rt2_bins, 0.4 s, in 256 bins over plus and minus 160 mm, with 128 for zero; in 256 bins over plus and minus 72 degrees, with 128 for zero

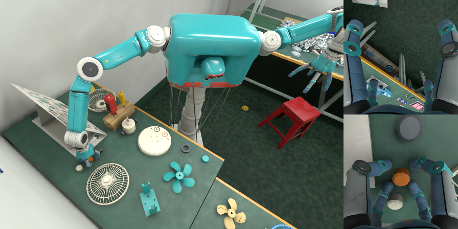R 396 -615 13, 0 -1 -100, 98 22 0, 41, tips 0 -27 123, 27 0 123, 0 27 123, -27 0 123. L 262 398 427, -1 0 -100, -79 61 0, 126, tips 0 73 123, 73 0 123, 0 -73 123, -73 0 123. Base. Camera 815 -291 901, -62 11 -78, 8 99 8

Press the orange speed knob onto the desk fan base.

0 128 128 131 128 128 128 220 128 138 126 117 128 126 128 117 126 140 128 125 128 128 128 128 128 128 0 128 128 128 128 128 128 128 128 128 128 128 128 128 128 128
